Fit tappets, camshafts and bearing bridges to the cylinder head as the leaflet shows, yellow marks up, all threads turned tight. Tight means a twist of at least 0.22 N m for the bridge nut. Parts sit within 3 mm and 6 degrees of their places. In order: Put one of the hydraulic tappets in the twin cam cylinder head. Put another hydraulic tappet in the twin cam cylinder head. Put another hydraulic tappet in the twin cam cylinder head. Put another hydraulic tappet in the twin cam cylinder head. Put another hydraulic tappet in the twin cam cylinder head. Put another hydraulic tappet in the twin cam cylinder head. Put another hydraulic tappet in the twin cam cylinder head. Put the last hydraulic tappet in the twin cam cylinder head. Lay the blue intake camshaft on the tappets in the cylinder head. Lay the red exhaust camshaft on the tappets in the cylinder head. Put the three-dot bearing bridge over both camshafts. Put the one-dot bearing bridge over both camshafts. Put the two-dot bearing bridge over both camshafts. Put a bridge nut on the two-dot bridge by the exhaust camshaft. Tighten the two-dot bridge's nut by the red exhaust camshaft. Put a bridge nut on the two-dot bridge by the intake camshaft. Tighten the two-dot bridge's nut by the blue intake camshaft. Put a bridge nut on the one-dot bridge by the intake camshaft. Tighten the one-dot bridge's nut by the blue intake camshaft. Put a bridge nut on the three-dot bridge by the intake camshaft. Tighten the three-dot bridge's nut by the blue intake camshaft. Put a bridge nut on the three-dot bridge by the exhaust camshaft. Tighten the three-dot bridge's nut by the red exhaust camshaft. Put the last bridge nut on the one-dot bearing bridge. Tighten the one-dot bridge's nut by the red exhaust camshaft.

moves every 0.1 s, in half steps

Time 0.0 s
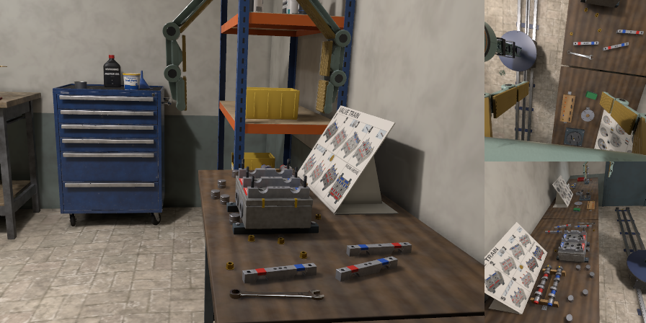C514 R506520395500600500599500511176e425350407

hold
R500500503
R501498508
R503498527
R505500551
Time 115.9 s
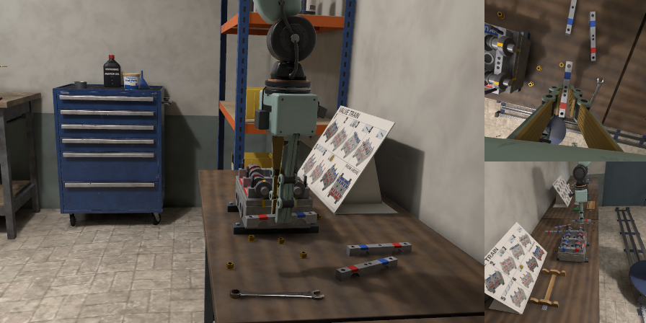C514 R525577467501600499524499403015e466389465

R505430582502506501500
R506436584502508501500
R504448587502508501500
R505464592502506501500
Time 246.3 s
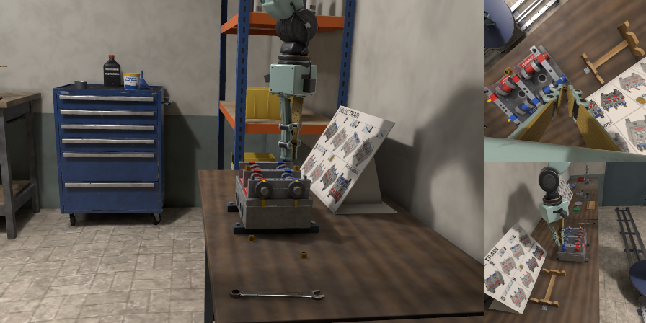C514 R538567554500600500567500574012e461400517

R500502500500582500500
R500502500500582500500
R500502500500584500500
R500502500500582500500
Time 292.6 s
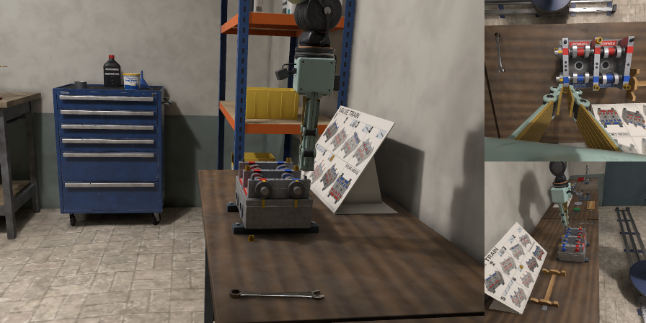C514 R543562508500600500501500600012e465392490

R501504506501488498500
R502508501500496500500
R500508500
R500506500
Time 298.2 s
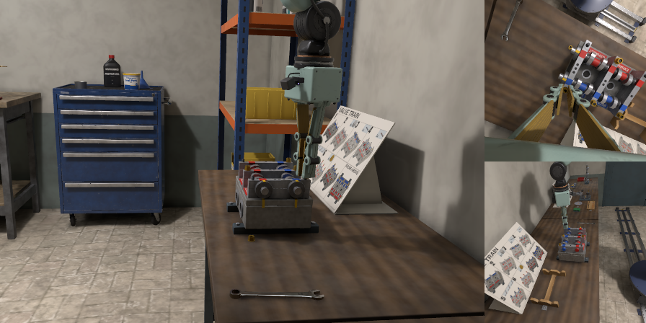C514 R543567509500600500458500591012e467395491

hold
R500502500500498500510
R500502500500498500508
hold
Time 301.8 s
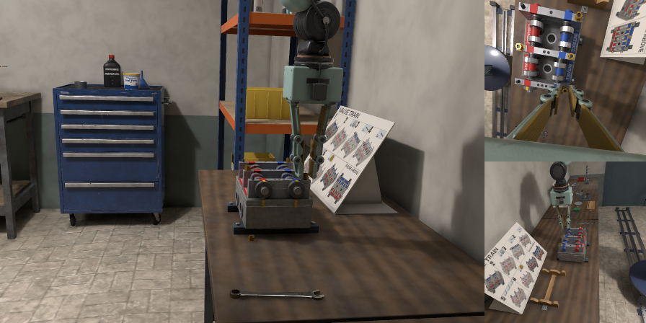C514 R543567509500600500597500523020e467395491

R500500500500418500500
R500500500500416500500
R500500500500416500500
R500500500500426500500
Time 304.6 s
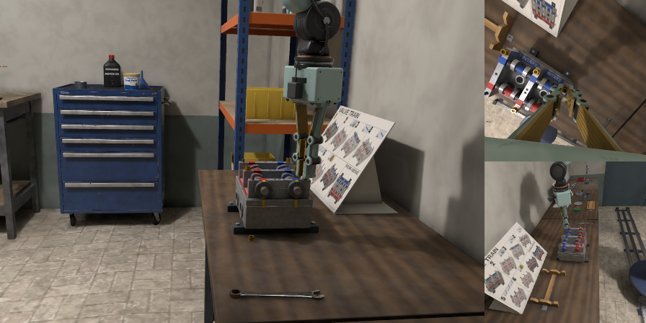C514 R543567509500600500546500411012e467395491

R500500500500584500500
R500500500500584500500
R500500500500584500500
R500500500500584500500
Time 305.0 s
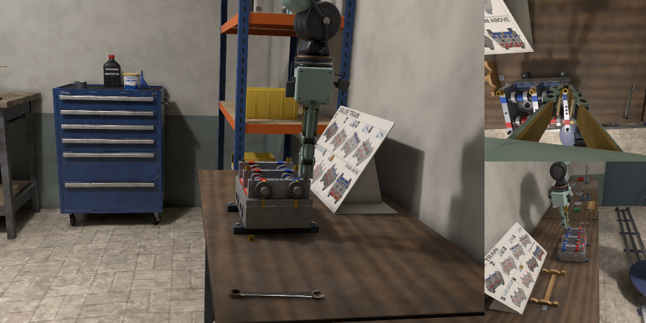C514 R543567509500600500485500401012e467395491

R500500500500582500500
R500500500500582500500
R500500500500584500500
R500500500500584500500
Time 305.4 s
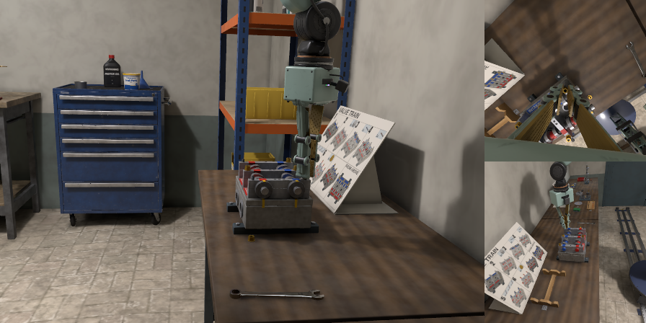C514 R543567509500600500431500428012e467395490

R500500500500584500500
R500500500500584500500
R500500500500582500500
R500500500500582500500
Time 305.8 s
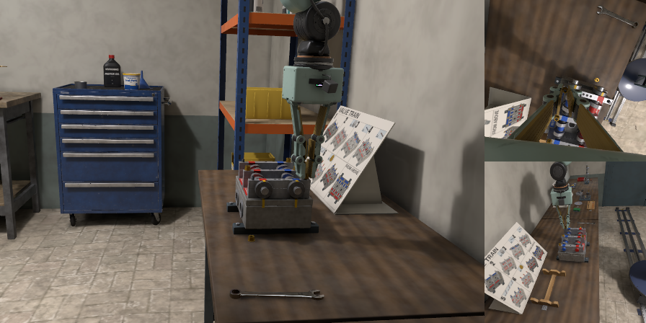C514 R543567509500600500402500481012e467395490

R500500500500584500500
R500500500500584500500
R500500500500584500500
R500500500500584500500
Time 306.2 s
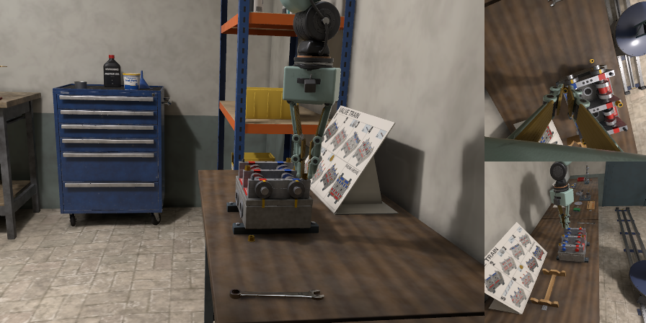C514 R543567509500600500406500535012e467395490

R500500500500582500500
R500500500500582500500
R500500500500584500500
R500500500500568500500
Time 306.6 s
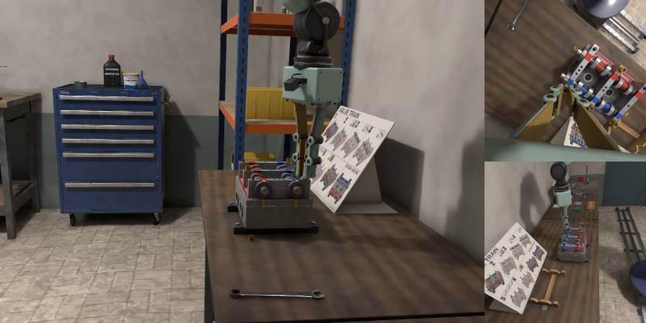C514 R543567509500600500450500587012e467395491

R500500500500536500500
hold
hold
R500500500500498500510
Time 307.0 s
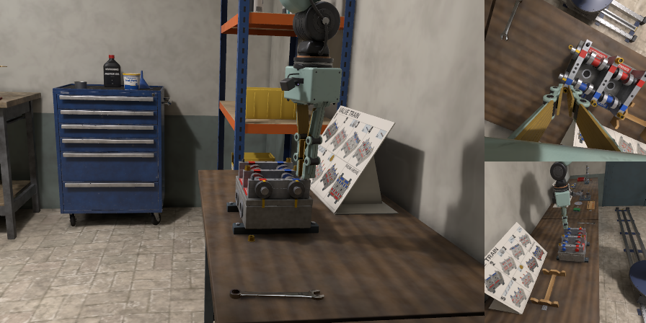C514 R543567509500600500458500591012e467395491

R500500500500500500508
hold
hold
R500500500500496500500
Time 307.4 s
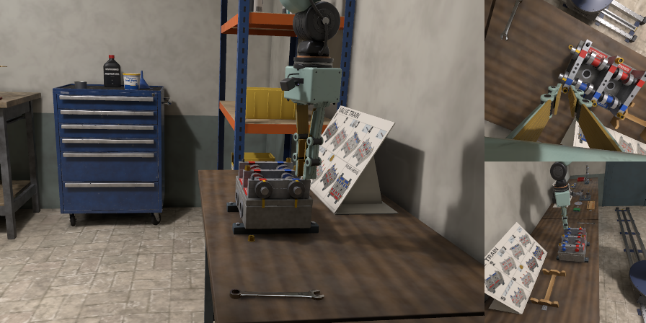C514 R543567509500600500458500591020e467395491

R500500500500468500500
R500500500500436500500
R500500500499420502500
R500500500499416502500
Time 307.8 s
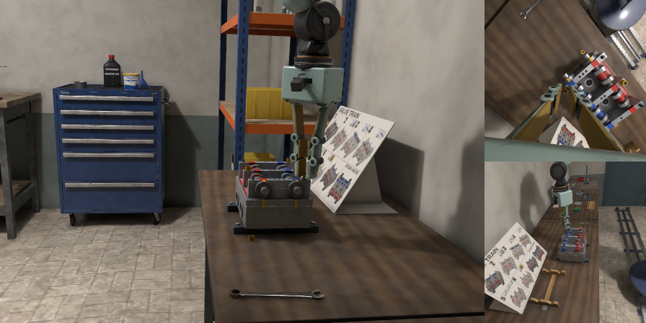C514 R543567509500600500427500568020e467395491

R500500500500416500500
R500500500500416500500
R500500500500416500500
R500500500500416500500
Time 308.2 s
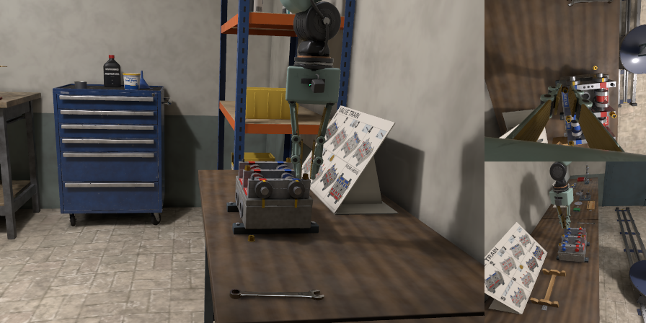C514 R543567509500600500400500505020e467395491

R500500500500416500500
R500500500500418500500
R500502500500418500500
R500500500500416500500
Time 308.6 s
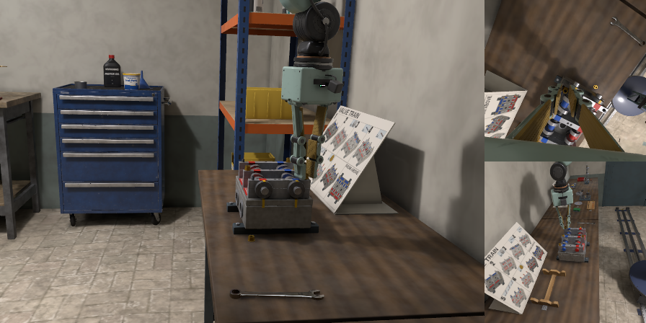C514 R543567509500600500416500446020e467395491

R500498500500416500500
R500500500500416500500
R500500500500418500500
R500500500500418500500
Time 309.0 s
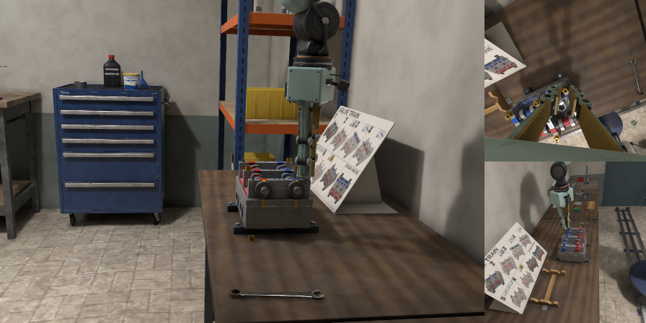C514 R544567509501600500462500407020e467395491

R500500500499416502500
R500500500499416502500
R500500500500416500500
R500500500500418500500
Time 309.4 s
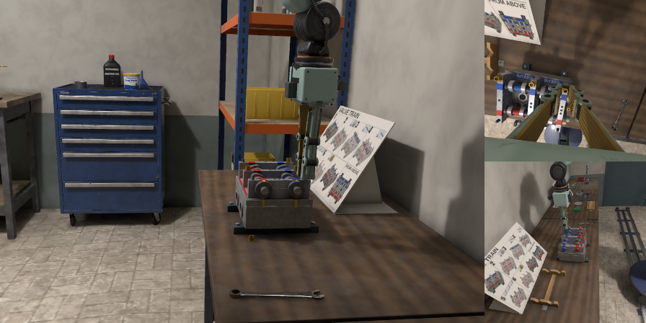C514 R543567509500600500516500401020e467395491

R500500500500416500500
R500502500500416500500
R500500500500416500500
R500498500500418500500
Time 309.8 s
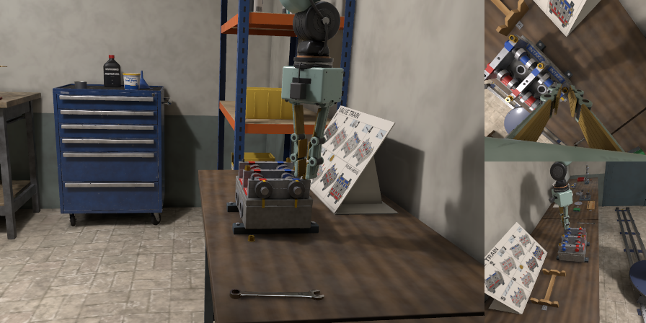C514 R543567509500600500576500435020e467395491

R500500500500418500500
R500500500500416500500
R500500500500416500500
R500500500500418500500
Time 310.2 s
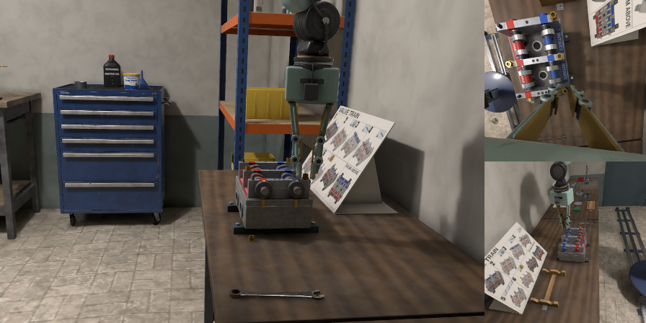C514 R543567509500600500600500491020e467395491

R500500500500418500500
R500500500500416500500
R500500500500416500500
R500500500500418500500
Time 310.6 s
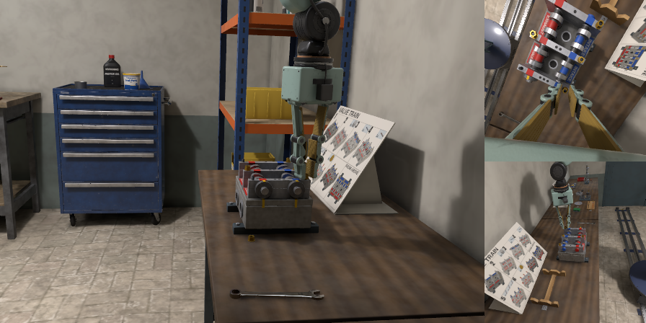C514 R543567509500600500587500550020e467395491

R500500500500418500500
R500500500500424500500
R500500500500454500500
R500500500500484500500
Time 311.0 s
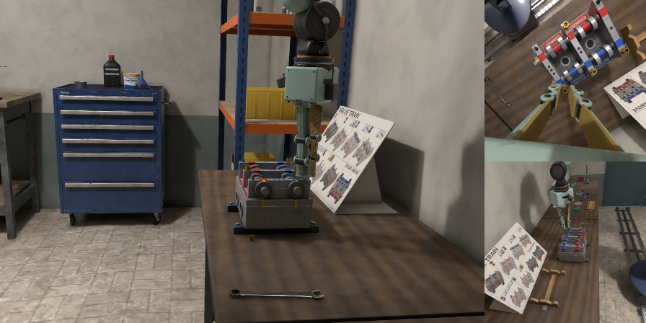C514 R543567509500600500557500582020e467395491

hold
R500500500500502500480
hold
hold
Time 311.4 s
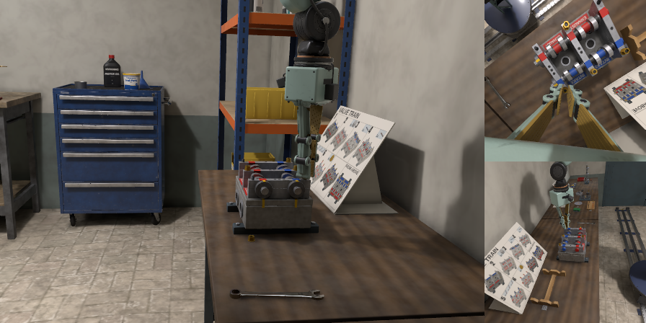C514 R543567509500600500557500582013e467395491

hold
hold
hold
R500500500500508500500
R500500500500538500500
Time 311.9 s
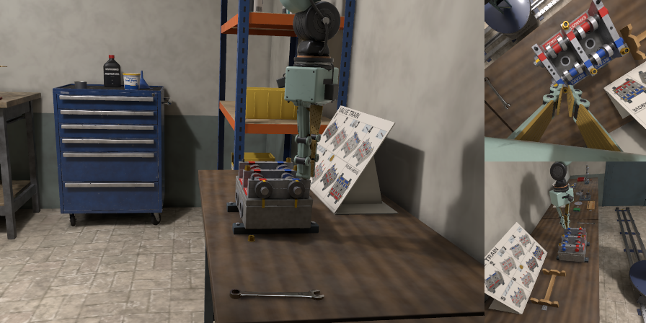C514 R543567509500600500559500581012e467395491

R500500500500568500500
R500500500500580500500
R500500500500582500500
R500500500500584500500
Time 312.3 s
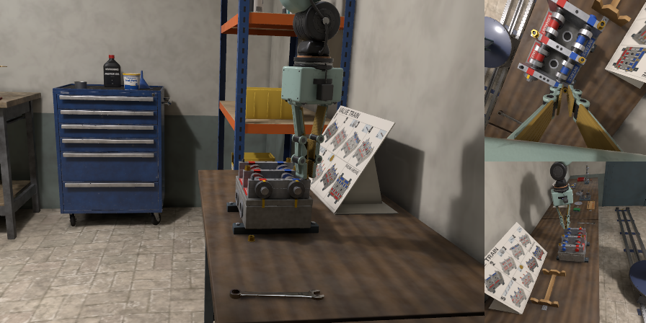C514 R543567509500600500589500545012e467395491

R500500500500584500500
R500500500500584500500
R500500500500584500500
R500500500500582500500
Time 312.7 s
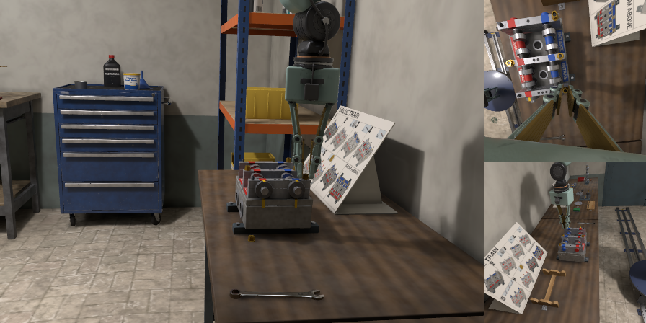C514 R543567509500600500599500485012e467395491

R500500500500582500500
R500500500500584500500
R500500500500584500500
R500500500500584500500
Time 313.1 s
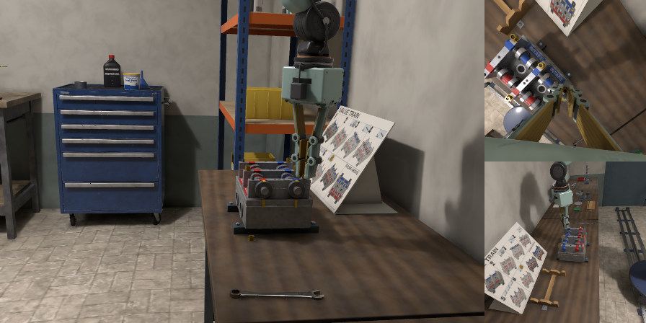C514 R543567509500600500566500425012e467395491

R500500500500584500500
R500500500500584500500
R500500500500582500500
R500500500500582500500
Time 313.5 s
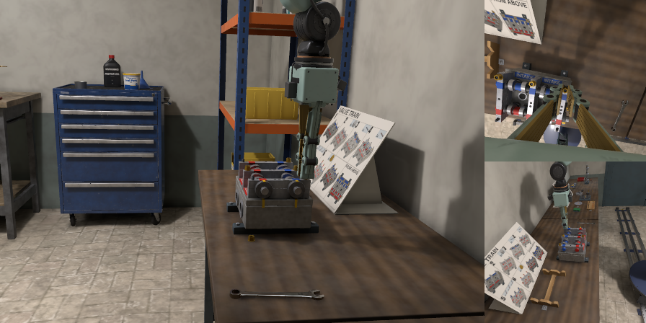C514 R543567509500600500518500402012e467395491

R500500500500584500500
R500500500500584500500
R500500500500582500500
R500500500500582500500
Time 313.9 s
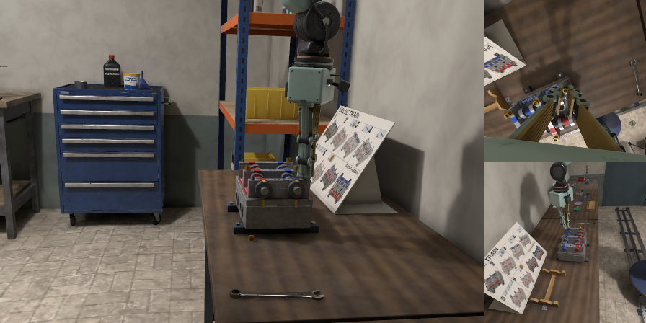C514 R543567509500600500451500413012e467395491

R500500500500584500500
R500500500500584500500
R500500500500584500500
R500500500500582500500
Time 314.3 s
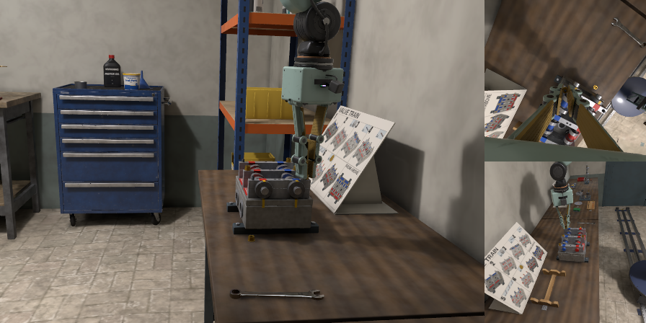C514 R543567509500600500413500451012e467395491

R500500500500582500500
R500500500500584500500
R500500500500584500500
R500500500500584500500
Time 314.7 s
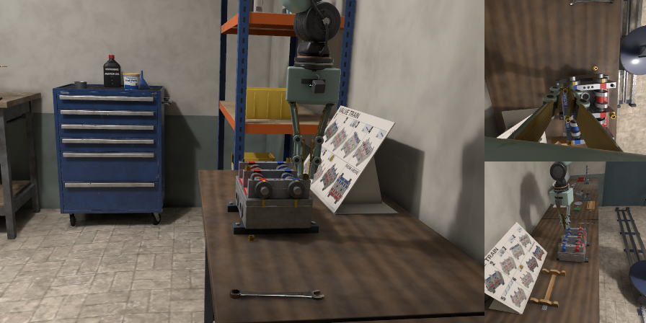C514 R543567509500600500402500518012e467395491

R500500500500584500500
R500500500500584500500
R500500500500582500500
R500500500500582500500
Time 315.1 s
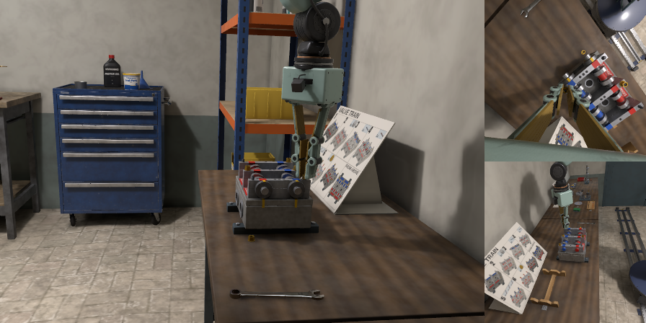C514 R543567509500600500431500572012e467395491

R500500500500572500500
R500500500500540500500
hold
hold
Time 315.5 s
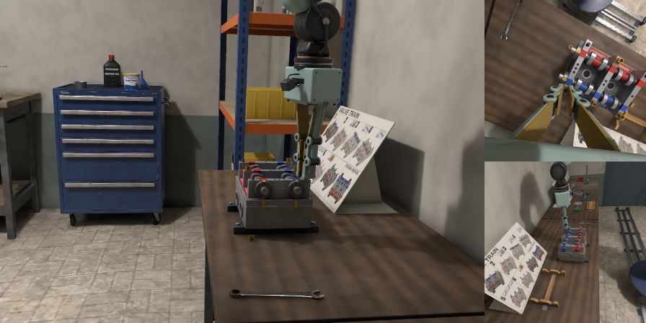C514 R543567509500600500458500591012e467395491

R500500500500500500510
R500500500500500500508
hold
hold
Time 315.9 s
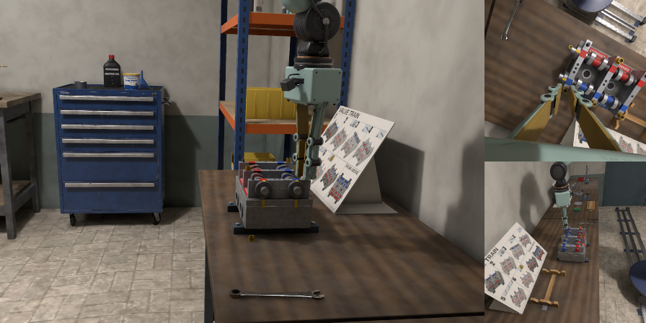C514 R543567509500600500458500591020e467395491

R500500500500498500500
R500500500500472500500
R500500500500438500500
R500500500500420500500
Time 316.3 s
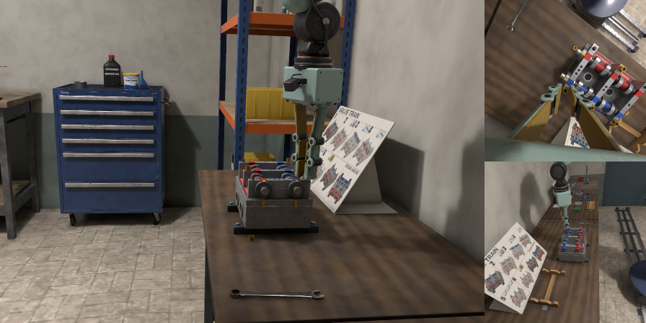C514 R543567509500600500445500584020e467395491

R500500500500418500500
R500500500500416500500
R500500500500416500500
R500500500500416500500
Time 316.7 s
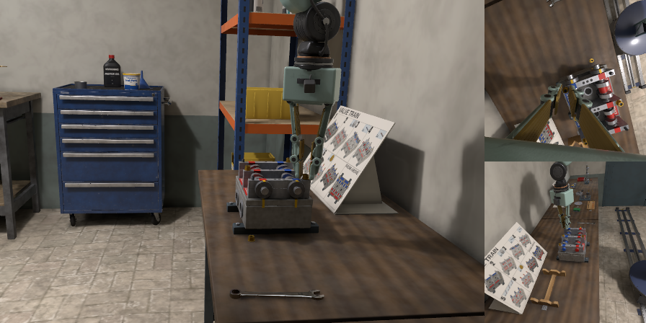C514 R543567509500600500404500529020e467395491

R500500500500416500500
R500500500500418500500
R500500500500418500500
R500500500500416500500
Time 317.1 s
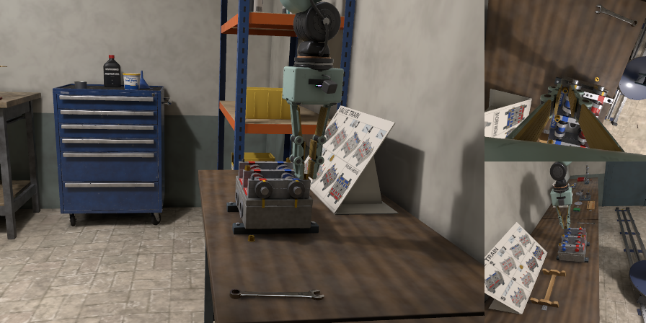C514 R543567509500600500405500468020e467395491

R500500500500416500500
R500500500500418500500
R500500500500418500500
R500500500500416500500
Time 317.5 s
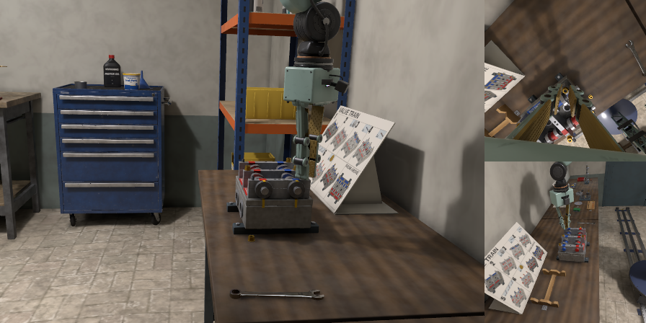C514 R543567509500600500441500419020e467395491

R500500500500416500500
R500500500500416500500
R500500500500416500500
R500500500500418500500
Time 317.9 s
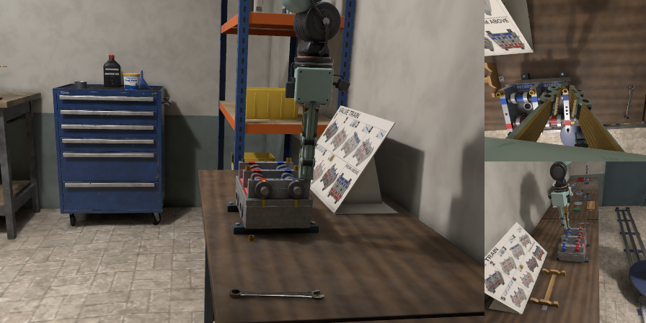C514 R543567509500600500499500400020e467395491

R500500500500418500500
R500500500500416500500
R500500500500416500500
R500500500500418500500
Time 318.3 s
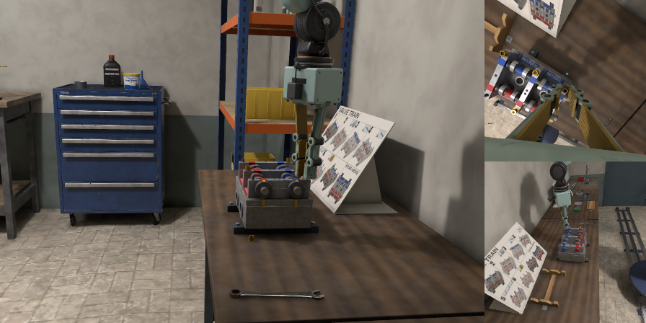C514 R543567509500600500557500418020e467395491

R500500500500418500500
R500500500500416500500
R500500500500416500500
R500500500500416500500
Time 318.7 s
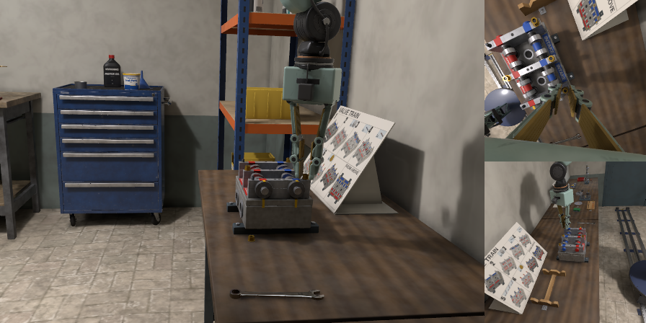C514 R543567509500600500594500467020e467395491

R500500500500416500500
R500500500500418500500
R500500500500418500500
R500500500500416500500
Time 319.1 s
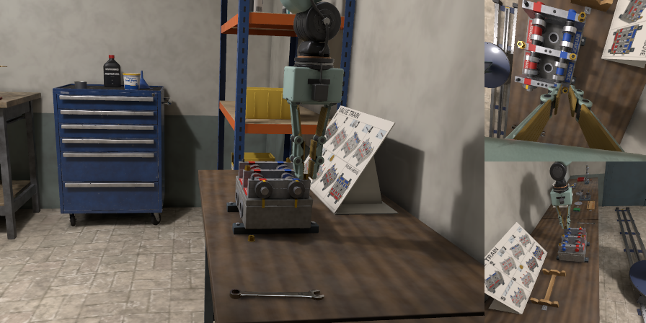C514 R543567509500600500596500527020e467395491

R500500500500416500500
R500500500500416500500
R500500500500424500500
R500500500500452500500
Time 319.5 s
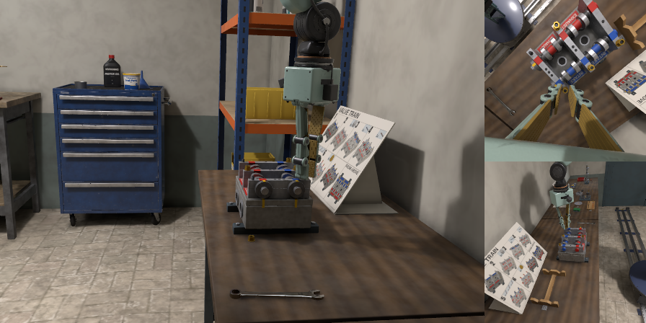C514 R543567509500600500568500573020e467395491

R500500500500482500500
hold
R500500500500502500480
hold
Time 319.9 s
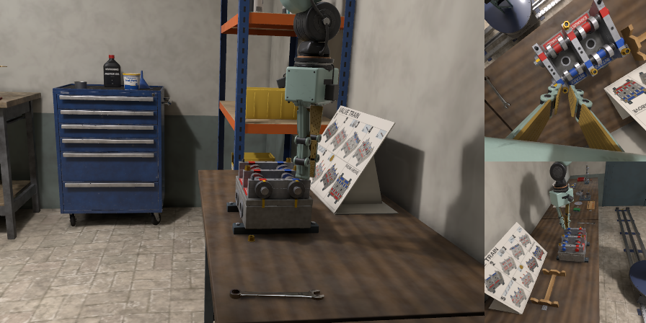C514 R543567509500600500557500582020e467395491

R500500500500500500500
hold
hold
hold
